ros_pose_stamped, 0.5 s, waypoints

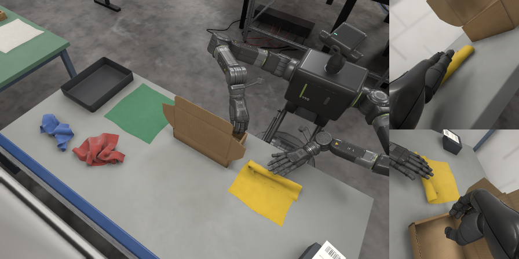R 494 -221 1004, 0 0 -100, 71 70 0, 25, tips 15 27 124, 21 67 125, 4 67 125, -13 67 121, -28 69 109. L 467 6 831, 43 -25 -87, -75 43 -50, 29, tips 54 -104 74, 27 -143 97, 4 -153 102, -17 -145 98, -40 -122 85. Base. Camera 1171 -32 1883, -51 -31 -80, -55 83 3
right_pose: {position: {x: 0.4936, y: -0.2211, z: 1.0044}, orientation: {x: 0.385, y: 0.923, z: 0.000, w: 0.001}}
right_gripper: {position: 0.0252}
right_thumb: {thumb_x: 0.0150, thumb_y: 0.0268, thumb_z: 0.1241}
right_index: {index_x: 0.0208, index_y: 0.0669, index_z: 0.1255}
right_middle: {middle_x: 0.0041, middle_y: 0.0671, middle_z: 0.1252}
right_ring: {ring_x: -0.0128, ring_y: 0.0673, ring_z: 0.1214}
right_little: {little_x: -0.0277, little_y: 0.0691, little_z: 0.1090}
left_pose: {position: {x: 0.4666, y: 0.0058, z: 0.8313}, orientation: {x: -0.483, y: 0.837, z: -0.224, w: 0.129}}
left_gripper: {position: 0.0289}
left_thumb: {thumb_x: 0.0545, thumb_y: -0.1043, thumb_z: 0.0745}
left_index: {index_x: 0.0272, index_y: -0.1431, index_z: 0.0971}
left_middle: {middle_x: 0.0042, middle_y: -0.1534, middle_z: 0.1023}
left_ring: {ring_x: -0.0174, ring_y: -0.1445, ring_z: 0.0977}
left_little: {little_x: -0.0399, little_y: -0.1225, little_z: 0.0848}
base: {forward: 0.0000, left: 0.0000, turn_left: 0.000}

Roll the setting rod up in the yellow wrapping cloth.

right_pose: {position: {x: 0.4937, y: -0.2214, z: 1.0043}, orientation: {x: 0.385, y: 0.923, z: 0.001, w: 0.001}}
right_gripper: {position: 0.0257}
right_thumb: {thumb_x: 0.0149, thumb_y: 0.0263, thumb_z: 0.1241}
right_index: {index_x: 0.0209, index_y: 0.0673, index_z: 0.1256}
right_middle: {middle_x: 0.0039, middle_y: 0.0679, middle_z: 0.1258}
right_ring: {ring_x: -0.0127, ring_y: 0.0672, ring_z: 0.1211}
right_little: {little_x: -0.0280, little_y: 0.0697, little_z: 0.1094}
left_pose: {position: {x: 0.4670, y: 0.0054, z: 0.8313}, orientation: {x: -0.484, y: 0.836, z: -0.225, w: 0.128}}
left_gripper: {position: 0.0373}
left_thumb: {thumb_x: 0.0838, thumb_y: -0.0888, thumb_z: 0.0703}
left_index: {index_x: 0.0252, index_y: -0.1381, index_z: 0.1031}
left_middle: {middle_x: 0.0042, middle_y: -0.1484, middle_z: 0.1073}
left_ring: {ring_x: -0.0164, ring_y: -0.1375, ring_z: 0.1047}
left_little: {little_x: -0.0379, little_y: -0.1195, little_z: 0.0888}
base: {forward: 0.0002, left: 0.0000, turn_left: 0.000}
